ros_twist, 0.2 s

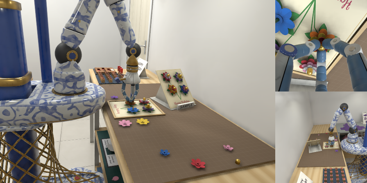R 355 -3 47, 0 0 -100, 7 100 0, 7, tips 0 -11 146, 10 5 146, -10 7 145. Base. Camera 108 -894 402, 29 90 -32, 96 -28 7

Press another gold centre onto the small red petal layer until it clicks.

twist: {linear: {x: -0.001, y: 0.003, z: -0.026}, angular: {x: 0.00, y: 0.00, z: 0.00}}
gripper: {position: 0.000}
thumb: {thumb_x: 0.000, thumb_y: 0.000, thumb_z: 0.000}
index: {index_x: 0.000, index_y: 0.000, index_z: 0.000}
middle: {middle_x: 0.000, middle_y: 0.000, middle_z: 0.000}
cmd_vel: {linear: {x: 0.000, y: 0.000}, angular: {z: 0.00}}
